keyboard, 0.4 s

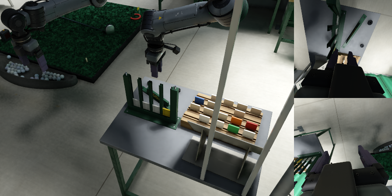R -511 665 858, 0 100 0, -90 0 43, 94. L 1 763 895, 0 100 0, 44 0 90, 32. Base. Camera 1022, -4 72 69, 100 6 0

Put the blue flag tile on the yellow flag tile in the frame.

L> d75 f56 w3 e1
